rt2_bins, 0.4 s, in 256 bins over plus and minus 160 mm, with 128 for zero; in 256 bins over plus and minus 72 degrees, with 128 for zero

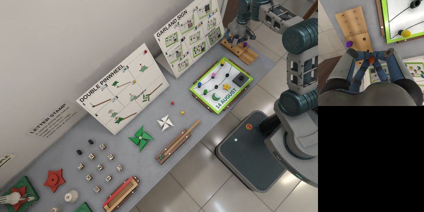R -139 -578 92, 0 -1 -100, 51 -86 0, 13, tips 0 -15 157, 16 0 157, 0 17 157, -16 0 157. Base. Camera 561 -275 1040, -14 -31 -94, -74 67 -11

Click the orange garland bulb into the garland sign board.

0 200 159 151 128 128 128 255 128 128 128 128 128 128 128 128 128 128 128 128 128 128 128
